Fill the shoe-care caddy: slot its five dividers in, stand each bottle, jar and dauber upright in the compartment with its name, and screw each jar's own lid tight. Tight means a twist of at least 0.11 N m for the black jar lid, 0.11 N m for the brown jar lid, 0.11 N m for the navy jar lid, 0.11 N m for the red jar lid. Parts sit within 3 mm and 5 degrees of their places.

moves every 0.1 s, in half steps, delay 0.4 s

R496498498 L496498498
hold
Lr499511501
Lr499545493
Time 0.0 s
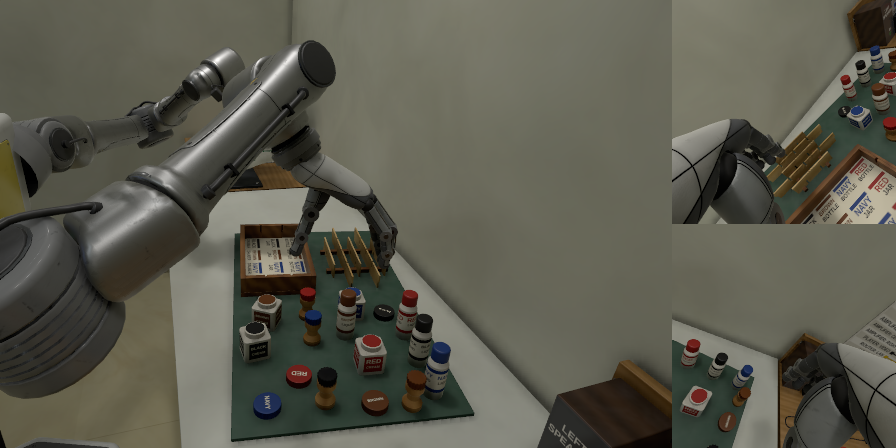C525 R507577394500600500600500497104t509490633i525612635m507613635r489613631e448551317 L466587519500600500400500503103t509510633i525388635m507387635r489387631e377582562

Li501500500r500563468
Lr501552444
Lr502523451
hold
Lr500500492
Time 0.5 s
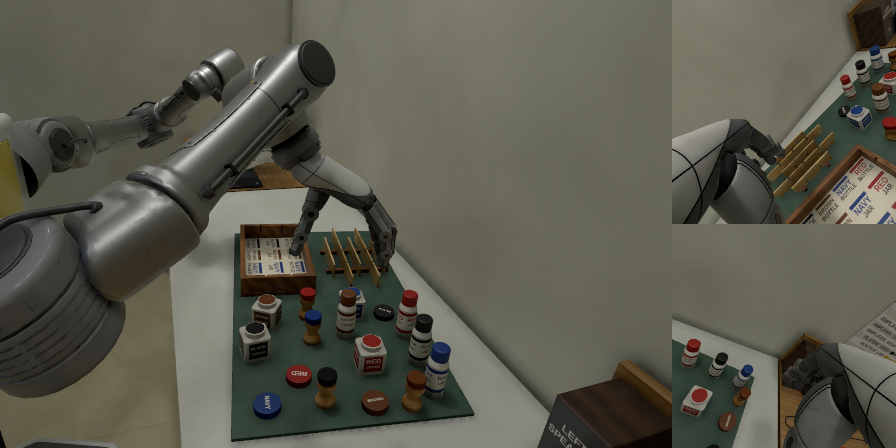C525 R507577394500600500600500497104t509490633i525612635m507613635r489613631e448551318 L466587519500600500400500503103t509510633i525388635m507387635r487434621e377582562

hold
hold
Rr500489501
Rr499455493
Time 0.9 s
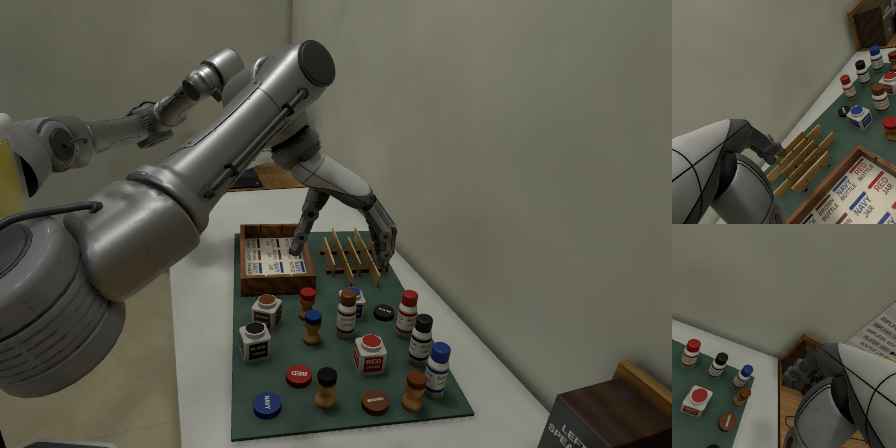C525 R507577394500600500600500497104t509490633i525612635m507613635r489613631e448551318 L466587519500600500400500503103t509510633i526388635m507387635r489457572e377582562

Ri501500500r499437468
Rr500448443
Rr500477451
Rr501496474
Rr501501492
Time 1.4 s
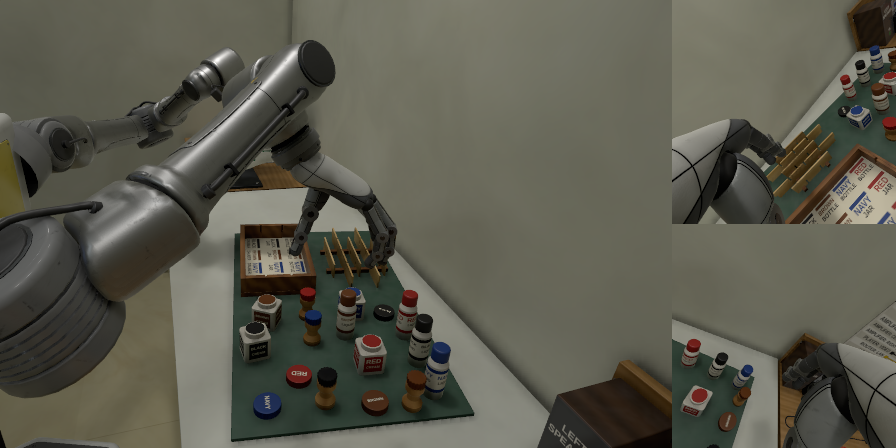C525 R507577394500600500600500497104t509490633i525612635m507613635r488566621e448551318 L466587519500600500400500503103t509510633i526388635m507387635r489457572e377582562

hold
R499496497 L498494499
R499488497e501492503 L498486499e503488499
R496476498e501480503 L497476496e503476499
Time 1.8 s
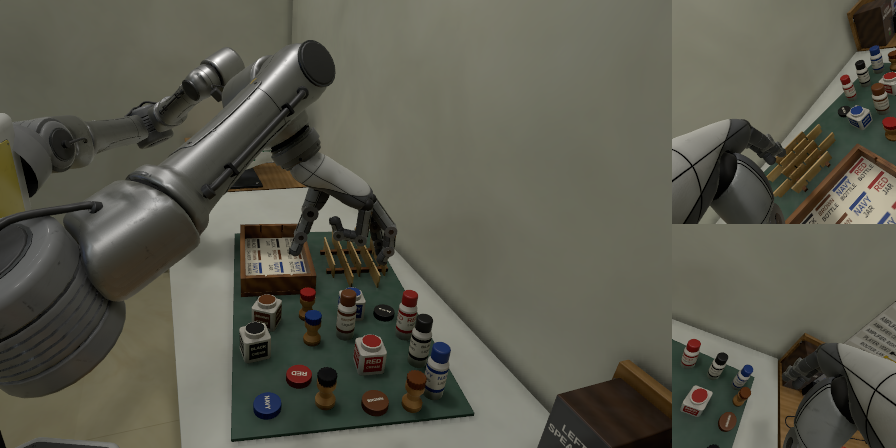C525 R507577394500600500600500497104t509490633i526612635m507613635r489543572e448551318 L466587519500600500400500503103t509510633i526388635m507387635r489457572e377582562

R496464498e501468503 L497464496e503466499
R496454498e501460503 L496454498e504458500
R497446496e502454505 L496444498e504450500
R497448496e500454504 L496446498e504450497
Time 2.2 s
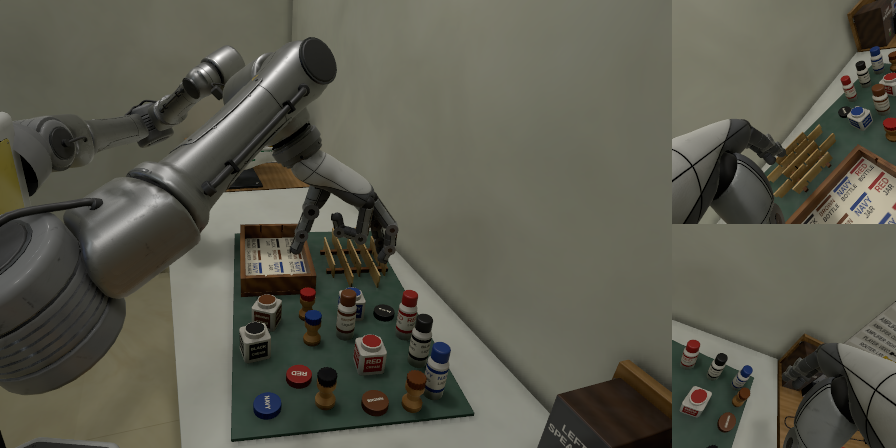C525 R507575394500600500600500497104t509490633i526612635m507613635r489544571e448549318 L466585519500600500400500503103t509510633i526388635m507387635r489457572e377580562

R499452497e501456503 L498452499e503454499
R498454499e503458504 L498454499e503454499
R498452499e503456504 L498452499e503454499
R496454498e501456503 L496452498e503454499
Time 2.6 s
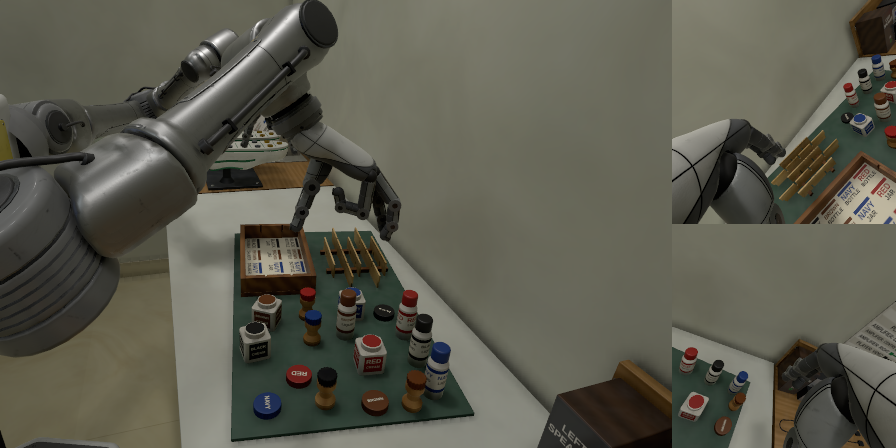C525 R507564394500600500600500497104t509490633i526612635m507613635r489544571e447539318 L466574519500600500400500503103t509510633i526388635m507387635r489457572e378570562

R497454496e501458503 L497452496e503456499
R497452496e501458503 L497452496e503454499
R496456498e501458503 L497454496e503456499
R496458498e501460503 L496456498e503458499
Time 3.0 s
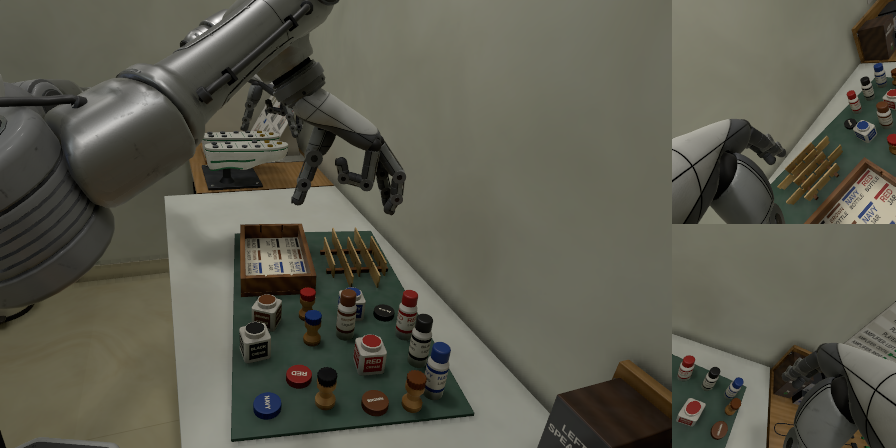C525 R507555394500600500600500497104t509490633i526612635m507613635r489544571e447530318 L466565519500600500400500503103t509510633i526388635m507387635r489457572e378561562

R496458498e501462503 L496458498e503460499
R497456496e501462503 L498458499e503458499
R497460496e501464503 L496460498e503460499
R499460497e503464504 L496460498e503462499
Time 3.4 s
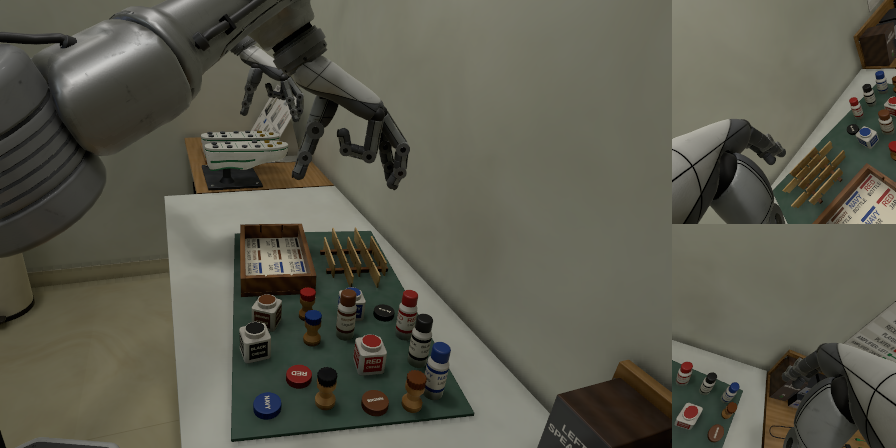C525 R507546394500600500600500497104t509490633i526612635m507613635r489544571e447521318 L466556519500600500400500503103t509510633i526388635m507387635r489457572e378552562

R498456499e503460504 L496456498e503458499
R496454498e503458504 L499454497e503454499
R496454498e501456503 L497452496e503452499
R496460498e501460503 L496458498e503458499
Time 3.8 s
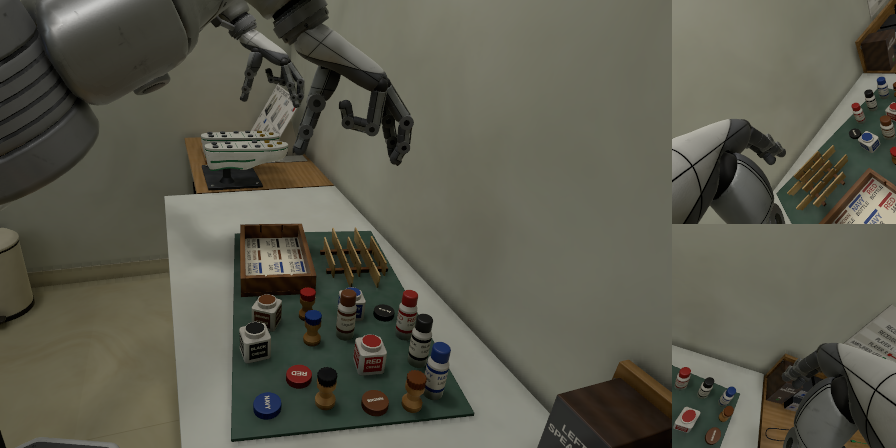C525 R507539394500600500600500497104t509490633i526612635m507613635r489544571e447515318 L466549519500600500400500503103t509510633i526388635m507387635r489457572e378546562

R497466496e502466501 L496466498e500466500
R497478496e502478501 L496478498e501476498
hold
R496496498
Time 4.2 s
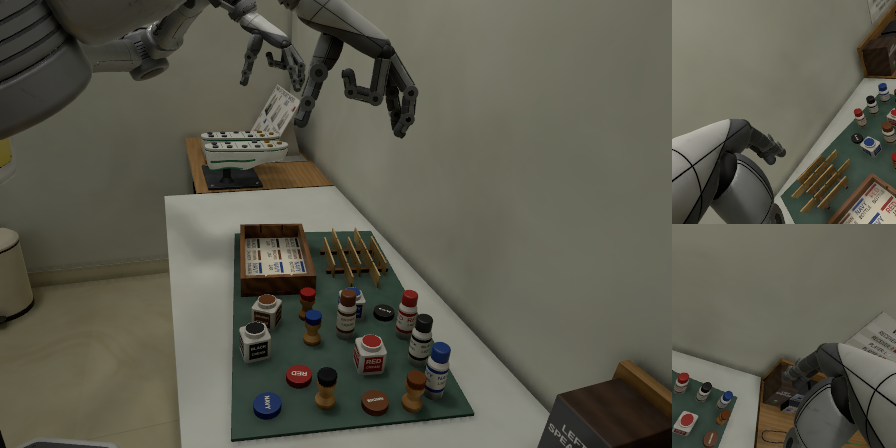C525 R507529394500600500600500497104t509490633i526612635m507613635r489544571e447503318 L466539519500600500400500503103t509510633i526388635m507387635r489457572e378535562

hold
hold
hold
hold
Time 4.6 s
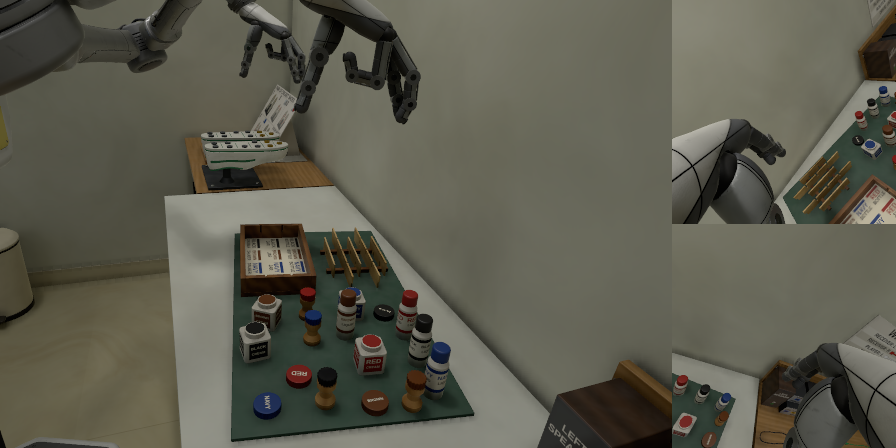C525 R507527394500600500600500497104t509490633i526612635m507613635r489544571e448500317 L466537519500600500400500503103t509510633i526388635m507387635r489457572e377532562

R496500500504500500500
R491504509511500501500
R485508521521500504500e499512493
R476512537533500510500e498514490
R468512549546502515500e496520482
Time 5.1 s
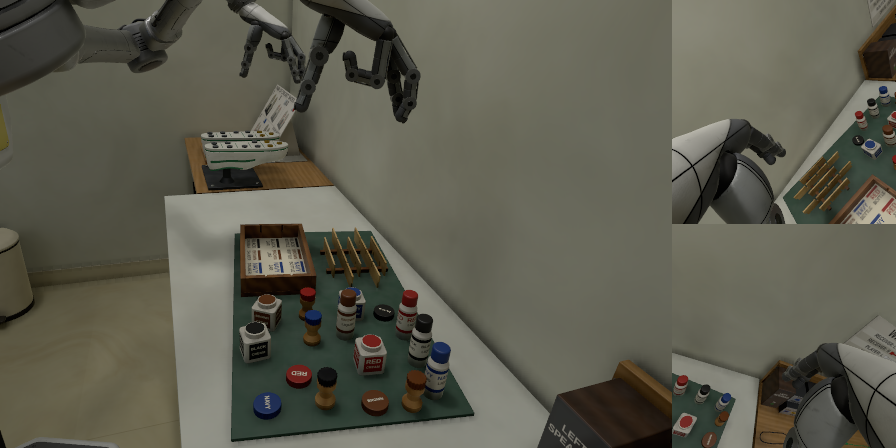C525 R507526394500600500600500497104t509490633i526612635m507613635r489544571e448500317 L466537519500600500400500503103t509510633i526388635m507387635r489457572e377532562

R457506559557504520500e493532474
R444496566570508527500e491538469 L497496496
R436482568582512537500e489542465
R431464566592516549500e486552461
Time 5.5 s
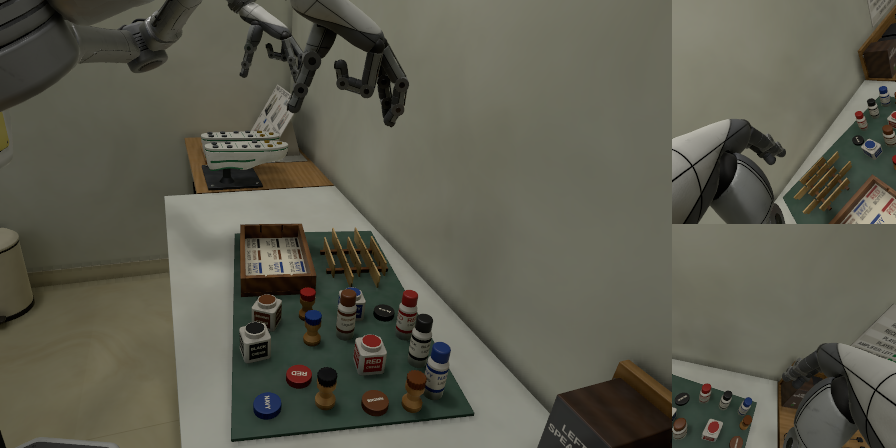C525 R503529403494597522600507497104t509490633i526612635m506613635r489544571e447503315 L466537519500600500400500503103t509510633i526388635m507387635r489457572e377532562

R431442557598522563500e482556457 L496498498
R439416541604526578500e478554455
R454398515607530593500e473562452
R479386485609534607500e470562453
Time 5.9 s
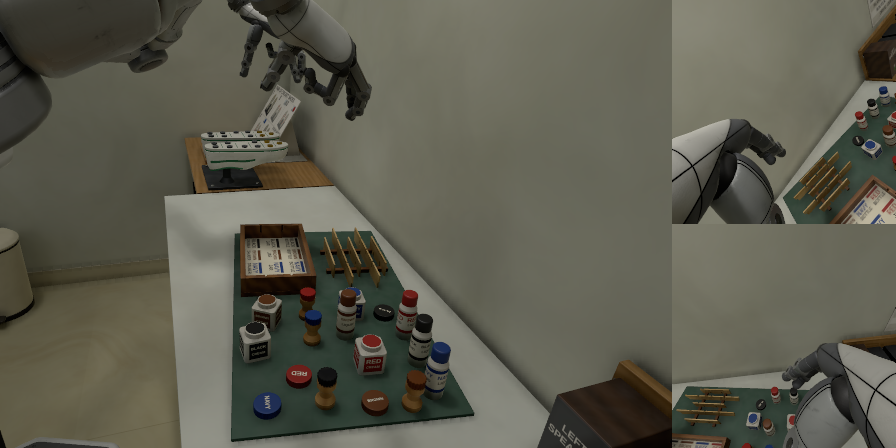C525 R490525419477568569595532500104t509490633i526612635m506613635r489544571e445511308 L466536519500600500400500503103t509510633i526388635m507387635r489457572e377532562

R508384453611536622500e462564447
R539400419611536631500e458566450
R570428390611536640500e457564453
R590470368609534643500e452562453
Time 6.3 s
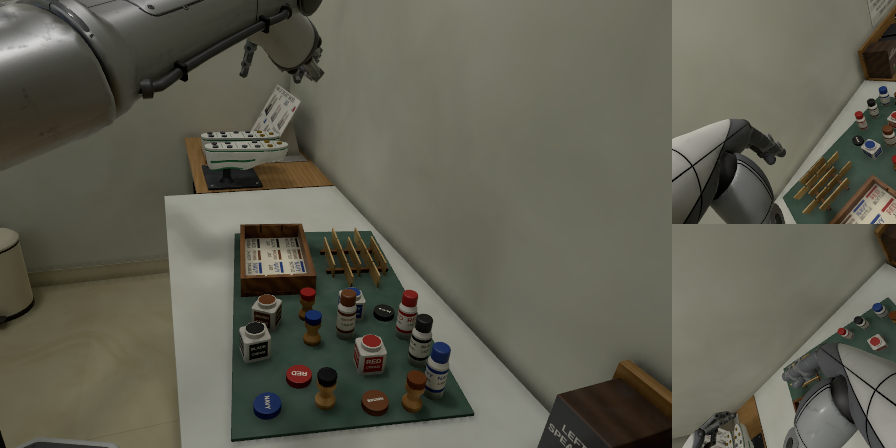C525 R481505426475499597567572518104t509490633i526612635m506613635r489544571e441518301 L466536519500600500400500503103t509510633i526388635m507387635r489457572e377532562

R601518354607536647500
R601570347603538647500
R585614350600540643500
R561652358596544637500
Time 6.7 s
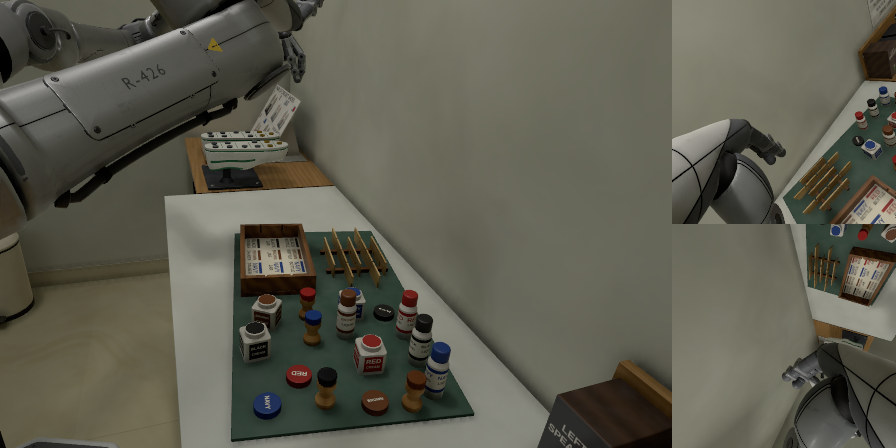C525 R496484404547434559497565576104t509490633i526612635m506613635r489544571e430530287 L466536519500600500400500503103t509510633i526388635m507387635r489457572e377532562

R532678371587548632500
R500692386578552625500
R470692401569554616500
R444684415560556607500
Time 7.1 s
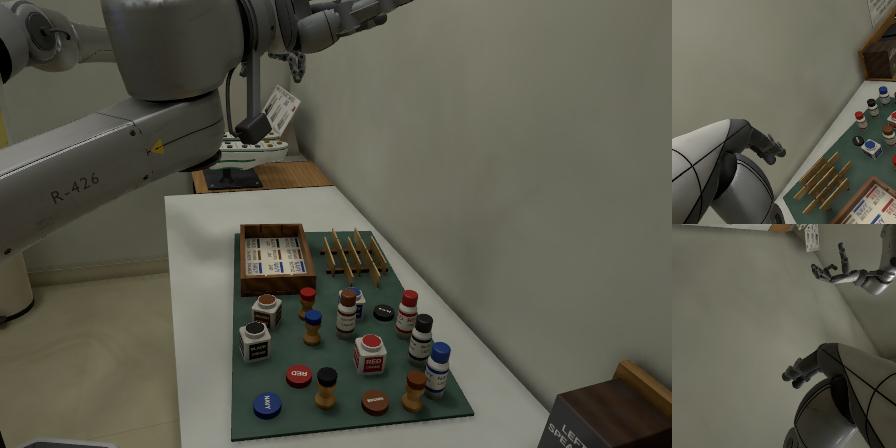C525 R517508372600494506493488599104t509490633i526612635m506613635r489544571e419539278 L466536519500600500400500503103t509510633i526388635m507387635r489457572e377532562

R428668430549554597500
R418646440539552587500
R415622452529546575500
R416598462522540563500
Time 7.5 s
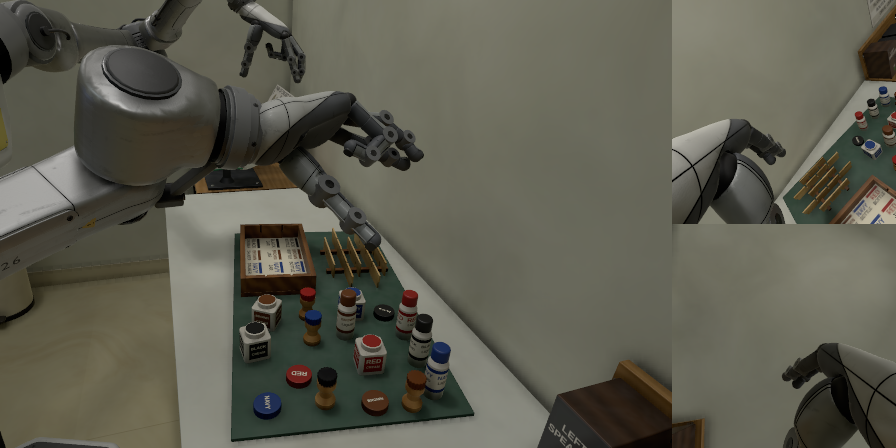C525 R514545352576564491544458580104t509490633i526612635m506613635r489544571e410543273 L466536519500600500400500503103t509510633i526388635m507387635r489457572e377532562

R425576471514534552500
R441554479510526539500
R458534485506518528500
R477516493
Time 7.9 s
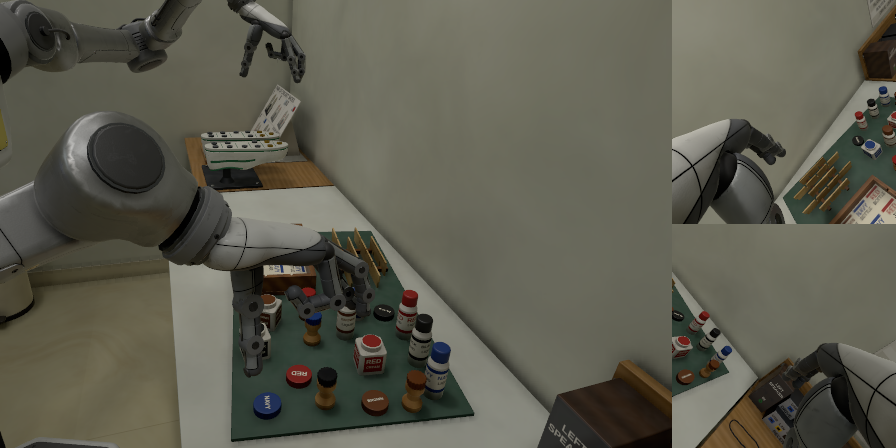C525 R493577341521598496588483544104t509490633i526612635m506613635r489544571e400546267 L466536519500600500400500503103t509510633i526388635m507387635r489457572e377532562

R490504497499502506500
hold
hold
hold
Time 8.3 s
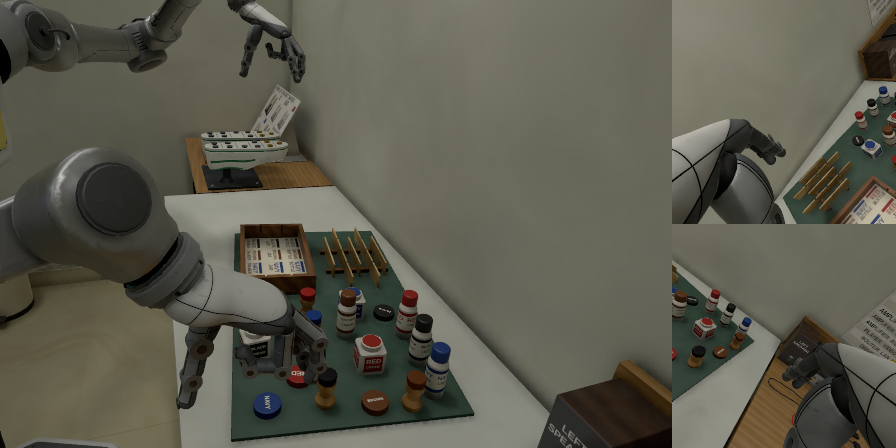C525 R484586338501600500595499531104t509490633i526612635m506613635r489544571e397546266 L466536518500600500400500503103t509510633i526388635m507387635r489457572e377532562

hold
hold
R496496498
hold
R496498498
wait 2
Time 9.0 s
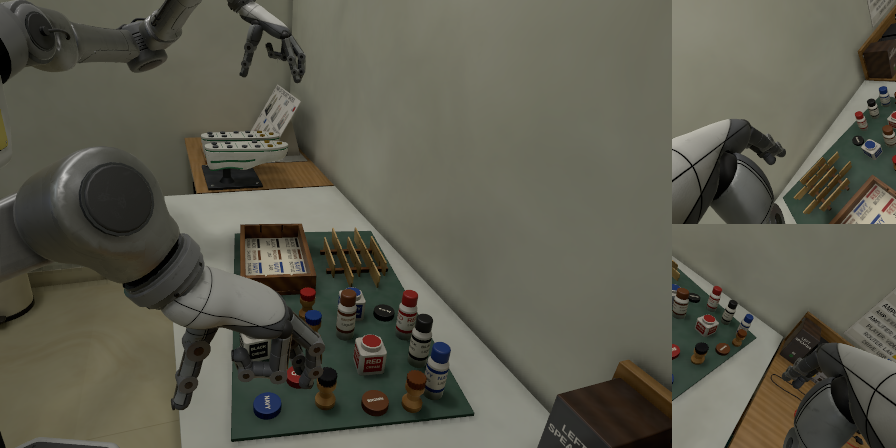C525 R483586338500600500595500531104t509490633i526612635m506613635r489544571e398545266 L466536519500600500400500503103t509510633i526388635m507387635r489457572e377532562

B500502502
B502509508
B504521518
R499496506500500500500 B505534529
R500496513 B506546539
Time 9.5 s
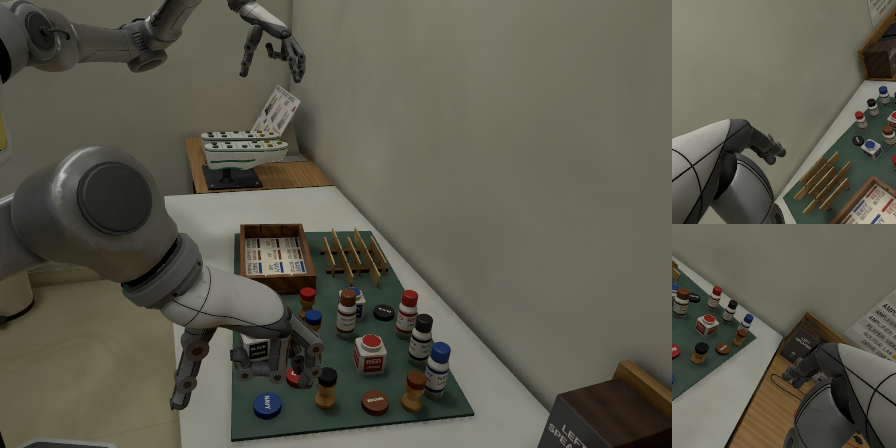C525 R483586338500600500595500531104t509490633i526612635m506613635r489544571e398545266 L466536519500600500400500503103t509510633i526388635m507387635r489457572e377532562

B507555547
B508561552
B508564555
B508564556
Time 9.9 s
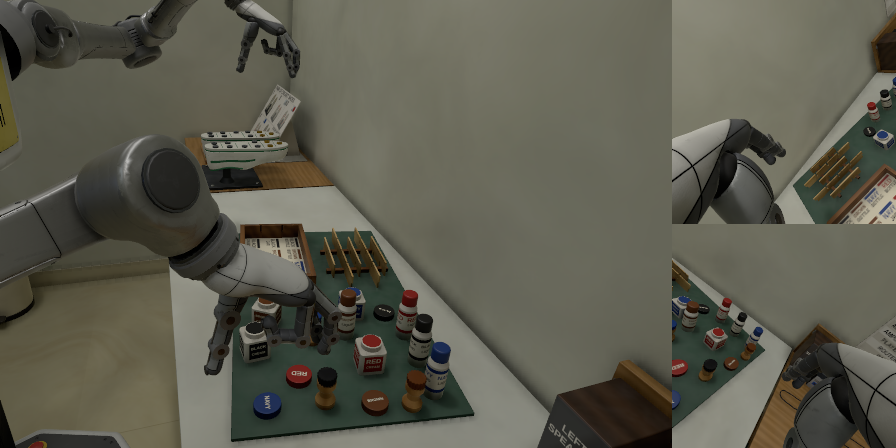C525 R491586361500600501592500539104t509490633i526612635m506613635r489544571e411545284 L460536540500600500400500495103t509510633i526388635m507387635r489457572e367532577

B508562554
B507557549
B507548541
B505537533
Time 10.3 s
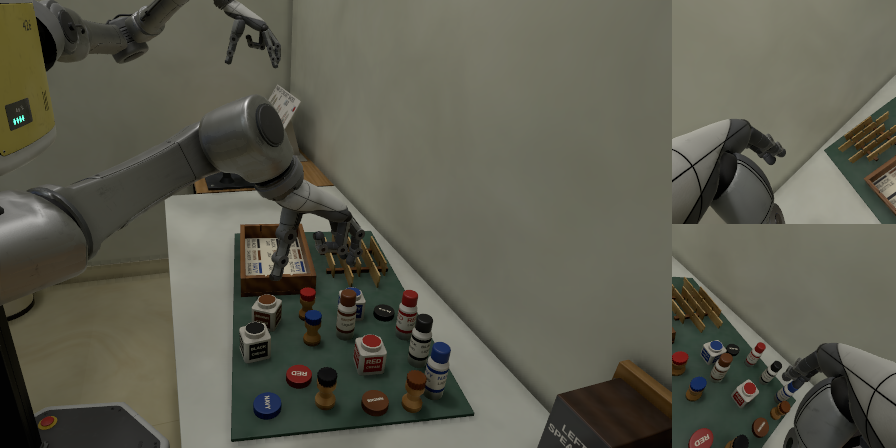C525 R499586412500600500585500552104t509490633i526612635m506613635r489544571e432545322 L441536584500600500402500480103t509510633i526388635m507387635r489457572e345532606

B504526523
B502513511
hold
hold
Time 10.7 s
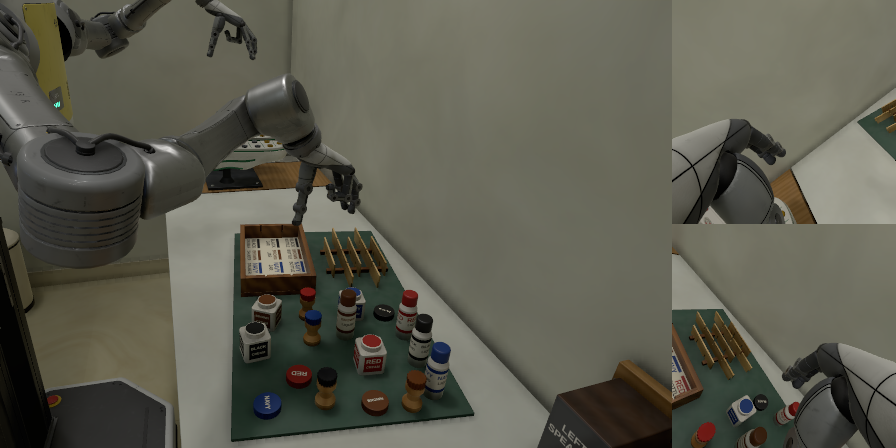C525 R500585453500600499578501562104t509490633i526612635m506613635r489544571e445545354 L422537617500600499405500468103t509510633i526388635m507387635r489457572e324532625

hold
hold
hold
hold
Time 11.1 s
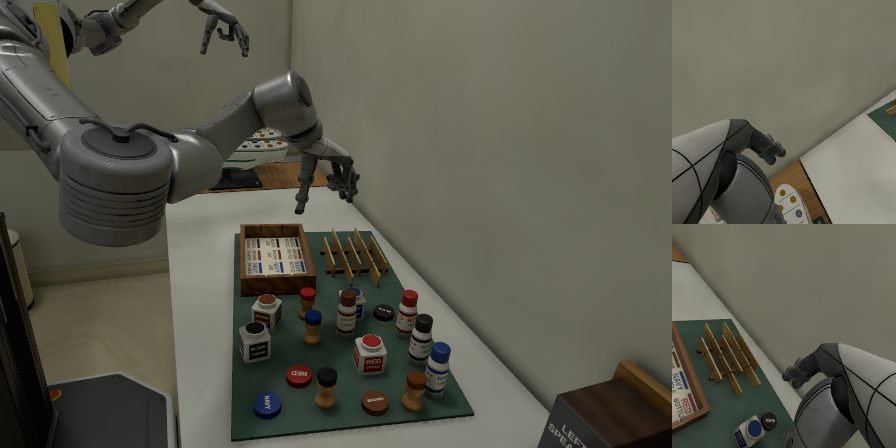C525 R501586457500600500577500564104t509490633i526612635m506613635r489544571e446545359 L419536620500600500406500466103t509510633i526388635m507387635r489457572e320531628

hold
hold
hold
hold
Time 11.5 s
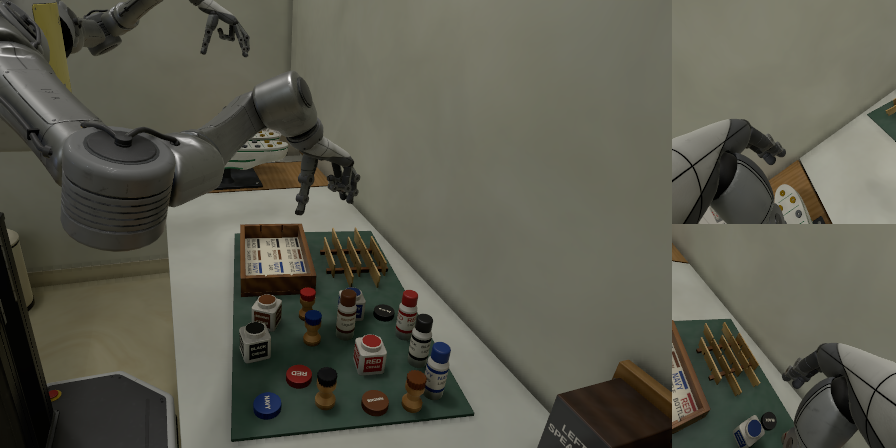C525 R500586458500600500577500564104t509490633i526612635m506613635r489544571e447545360 L418536621500600500406500466103t509510633i526388635m507387635r489457572e320532628

E495501
E474504
E443510
E414515
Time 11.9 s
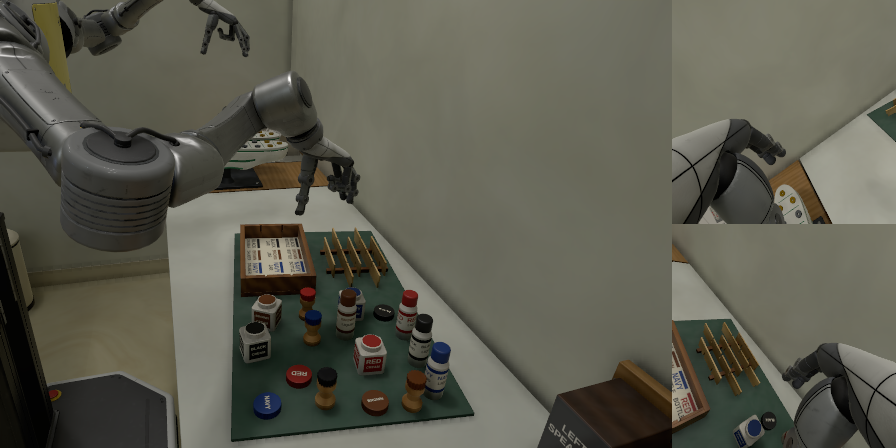C525 R500586458500600500577500564104t509490633i526612635m506613635r489544571e447545360 L419536620500600500406500466103t509510633i526388635m507387635r489457572e320532628

E400517
E409515
E438510
hold
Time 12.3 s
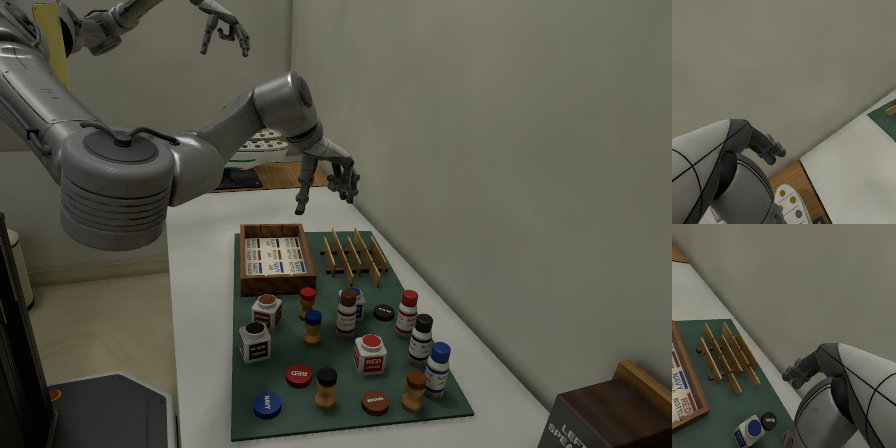C525 R500586458500600500577500564104t509490633i526612635m506613635r489544571e447545360 L419536620500600500406500466103t509510633i526388635m507387635r489457572e320532628

hold
hold
hold
hold
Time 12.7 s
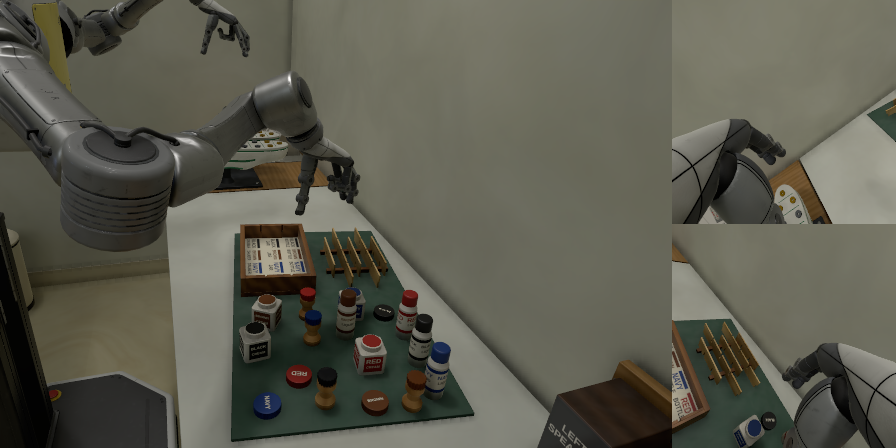C525 R500586458500600500577500564104t509490633i526612635m506613635r489544571e447545360 L419536620500600500406500466103t509510633i526388635m507387635r489457572e320532628

hold
R501504504t500503501i500498501m500499500 L506512489500504500500t500497501i500502501m500501500
R505508510500502500500t501507501i500495501m500495500 L516530480500510500500t501493501i500506501m500505500
R508516518500504500500t502510500i500491500m500492500 L530552470500518500500t501490501i500509501m500508500
R512520521500504500500t502510500i500492499m500490500 L539566461500528500500t502490500i500508499m500510500
R515526529500506500500t502509500m500489500 L546576455501538498500t501491500m500510500
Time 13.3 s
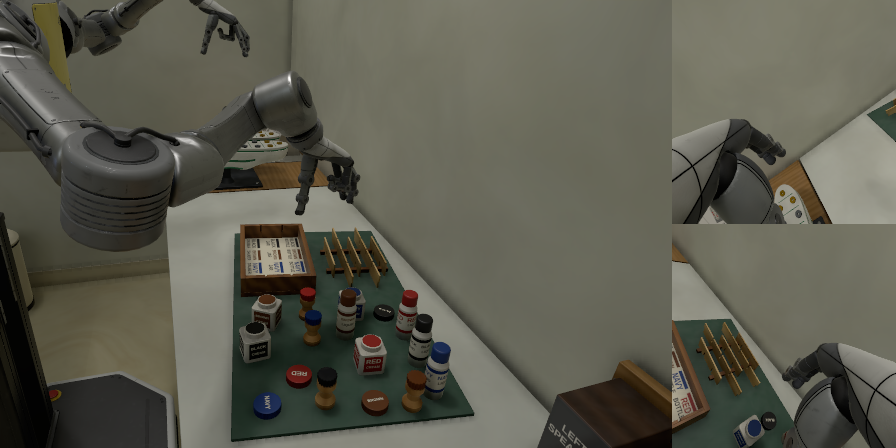C525 R501586458500600500577500564104t509490633i526612635m506613635r489544571e447545360 L419537620500600500405500467103t509510633i526388635m507388635r489457572e320532628

R518530532500508500500t501509500i500495499m500489500 L547580453501548498500t501491500m500511500
R519534536501510498500t502510500i500492500m500489500 L546580455499556497500t502491500i500503499m500511500
R520534539501510498500t502510500i500490500m500490500 L544576454499560497500t500497500i500507500m500505500
R519534541501512498500t502510500i500490500m500490500 L543574456499562497500t500498500i500506500m500505500e549554488
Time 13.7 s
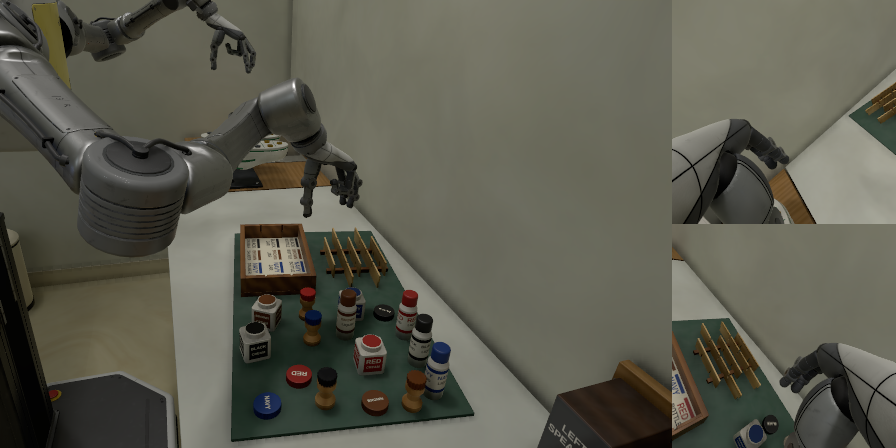C525 R503590463499600500579501561082t511503634i526601635m506601635r489544571e450550365 L427550612499600500401499486081t511497634i525401636m506399635r489457572e325539628

R520534539501514498500t502510500i500490500m500489500 L541572457498564499500t500498500i500505500e553550487
R520536539501518498500t501509500i500489500m500489500 L540576459498562499500i500505500e559548485
R520536539500518500500t501509500i500489500m500489500 L539584461499560497500t500501500i500501500
R520536539501518498500t501508500i500489500m500495500 L534592465501552498500t500493499i500504500m500504499r500499499
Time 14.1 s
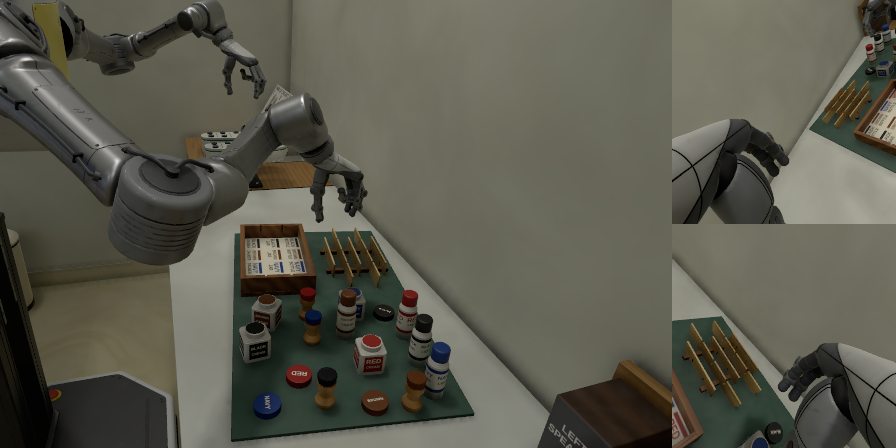C525 R507597470499600500583501556060t513514634i526591635m506589635r489544571e452556372 L435565604499600500402499521067t512490634i526405635m506408635r489457572e330547627

R520534539501520498500t500502500i500496500m500495500 L525596471501542498500t500500499i500502500m501500500r500499500
R518538538501520498500t500502500i500496500 L516594478501532498500t500497500i500503500m500501500
R517538536501518498500t500502500i500499500 L512588485500524500500t500502500i500500501m500498500
R516542531499516497500t501513497i499493499m500494498r500500498 L505568491500514500500i500499500m500499500
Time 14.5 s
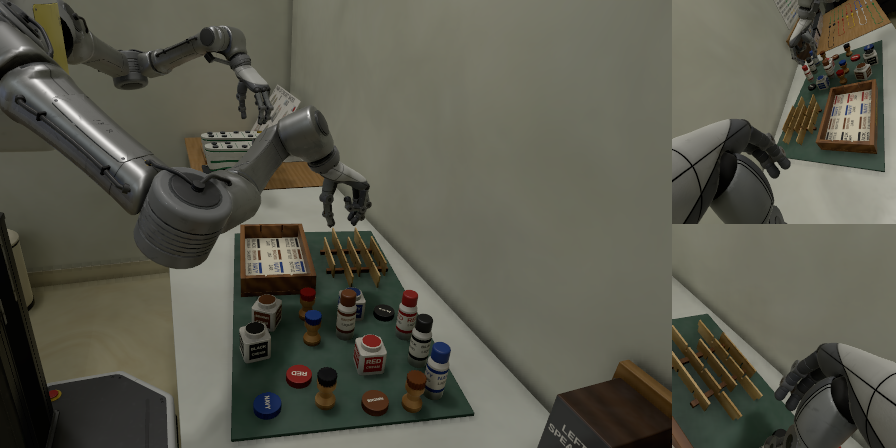C525 R513605480499600500590501544032t515527634i526576635m506574635r489544571e455565386 L445584596500600500423500564060t512488634i526410635m506412635r489457571e344558623

R515546529501516498500t500501500i500499500m501500500r501500500 L502546494i500499500
R514548526501514498500t500505499i500497499m500498499 L499522497
R511550523501514498500t499495502i500502501m500503501r500500501e497520545
R510552520501512498500
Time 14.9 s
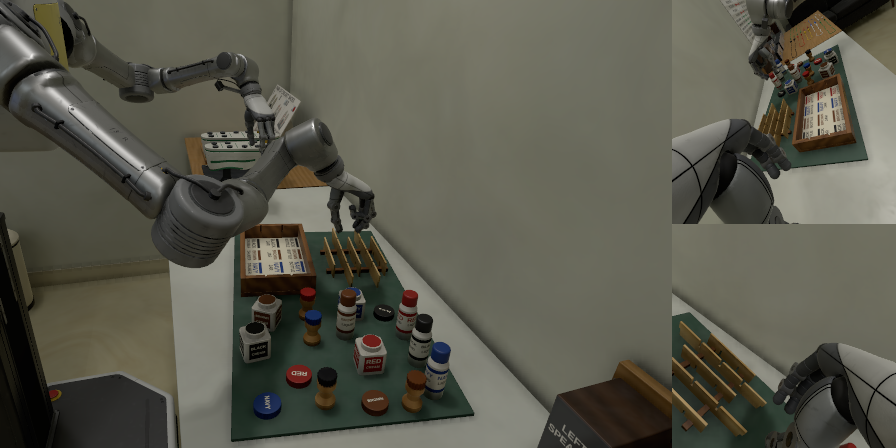C525 R517614487500600500595500532023t515531634i525571635m506570635r489544571e456572398 L448603593499600500437500577059t513487634i526411636m507412635r489456571e349566618

R507554515501508498500
R505552510500506500500t500499500
R504550506500506500500
R501542504
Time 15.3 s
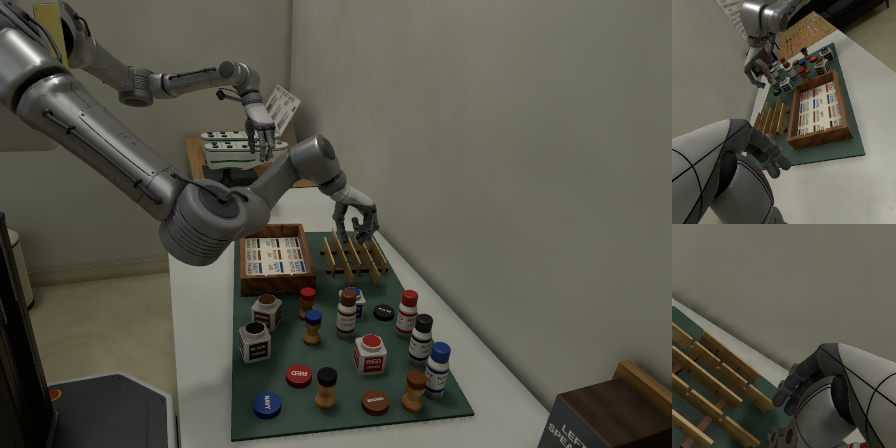C525 R519623492500600500597500523022t516532634i525571635m507570635r489544571e455576405 L448606593500600500437500577059t512487634i526411636m507411635r489456571e348568618

R500534500501502498500
R498524499
R499516497
hold
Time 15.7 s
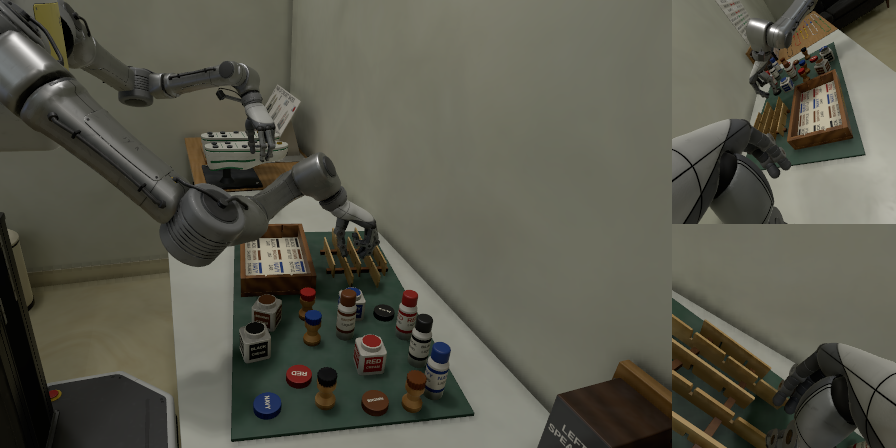C525 R521634495499600500598501519025t515530634i525571636m507572635r489544571e453580411 L448606593500600500436500577059t512487634i526411636m507411635r489456571e348568618

R499500497
hold
hold
R499498497
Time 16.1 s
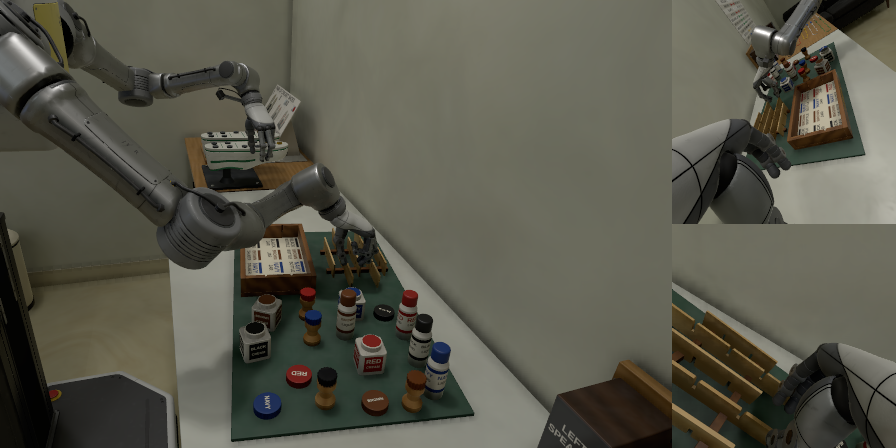C525 R521639495500600500598500518025t515530634i525571636m507572635r489544571e451582413 L448606593500600500436500577059t512487634i526411636m507411635r489456571e348567618

hold
L497496497
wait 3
R497506497t501504500i500495500m500497500
R494516498t501506500i500494500m500495500
R494526498i500493500m500495500
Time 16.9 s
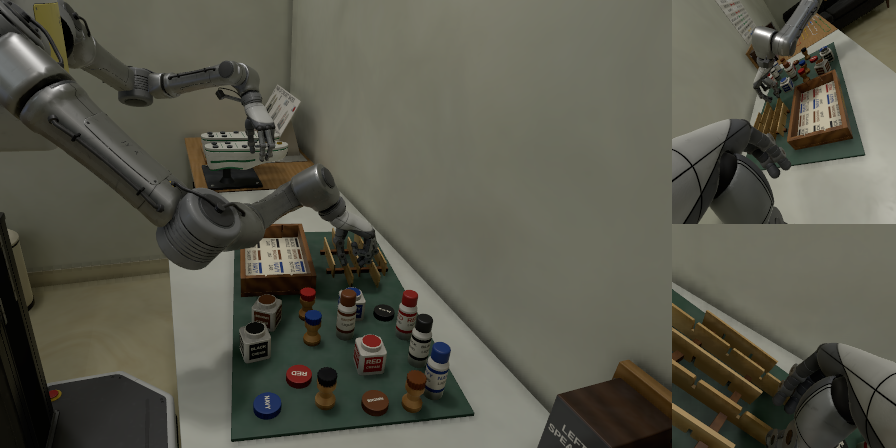C525 R521639495500600500598500519025t515530634i525571636m507572635r489544571e451582413 L448605593500600500436500577059t512487634i526411636m507411635r489456571e348567618

R497528497t501505500i500493500m500495500
R499524497t501504500i500493500m500495500
R499518497t501504500i500493499m500495500
R499510497t501504500i500493499m500495500
Rt501504500m500495500
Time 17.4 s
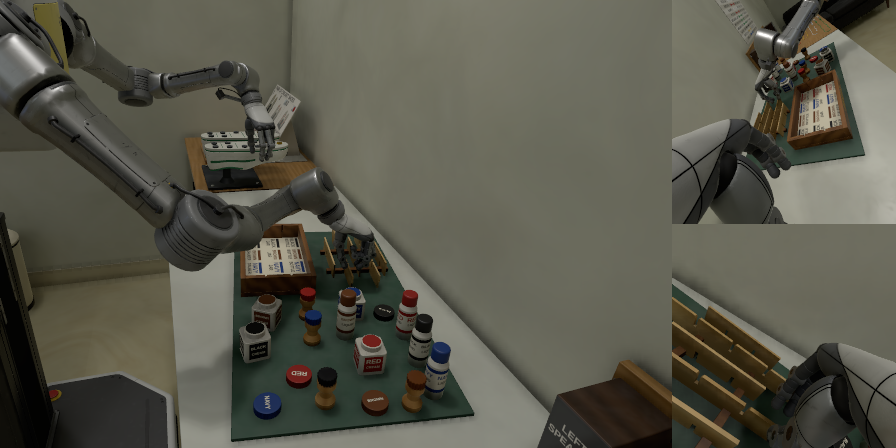C525 R520643495500600500598500518014t516536634i525565636m507567635r489544571e450584414 L448606593500600500436500577059t512487634i526411636m507411635r489456571e348567618

R499500497t500499500i500500499m500495500
Rt500504499i499497499m500499499e506494502
Rt501512496i498494498m500497497r500500498
Rt502520493i498491497m500494496r500500497
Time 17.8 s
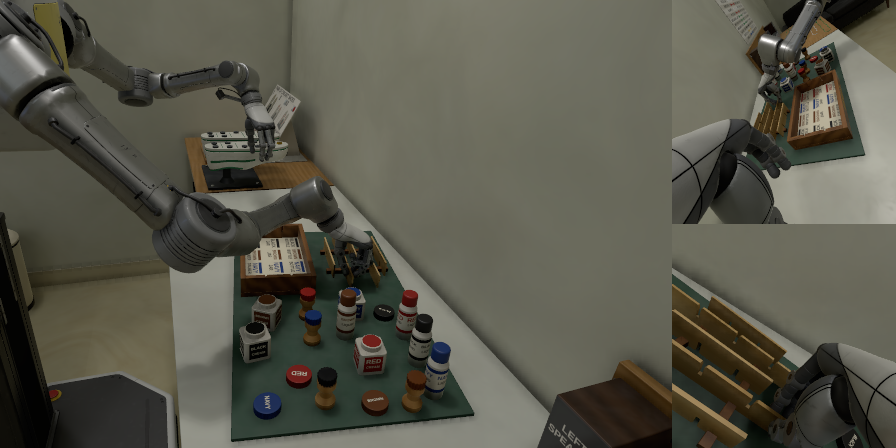C525 R520647495500600500598500519004t517539635i526558636m507561636r489544571e449585414 L448606593500600500436500577059t512487634i526411636m507411635r489456571e348567618

Rt502521492i498489496m499492496r500500497
R499494497t502520493r500500497
R499478497t502519493r500500497
R496458499t502519493m500493497r500500497
